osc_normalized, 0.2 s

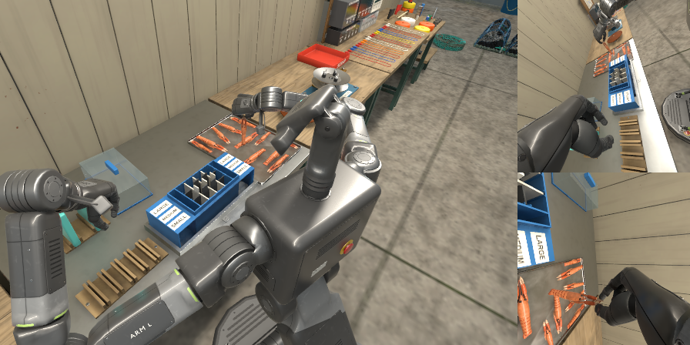R 534 -212 1101, 45 -49 -75, 74 67 1, 1, tips 15 35 124, 16 59 126, 7 44 68, -10 42 60, -21 40 55. L 262 379 1181, 0 0 -100, -64 77 0, 10, tips 15 -29 124, 16 -65 126, 6 -43 74, -10 -40 66, -21 -40 59. Base. Camera -263 421 1753, 54 -50 -68, -63 -78 7

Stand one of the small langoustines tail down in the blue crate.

[-0.124, 0.192, 0.040, -0.031, -0.033, 0.223, 1.00, 0.000, 0.000, 0.000, 0.000, 0.000, 0.000, 0.000, 0.000, 0.000, 0.000, 0.000, 0.000, 0.000, 0.000, 0.000, -0.002, 0.001, 0.000, 0.000, 0.000, 0.000, 0.78, 0.000, 0.000, 0.000, 0.000, 0.000, 0.000, 0.000, 0.000, 0.000, 0.000, 0.000, 0.000, 0.000, 0.000, 0.000, 0.000, 0.000, 0.000]
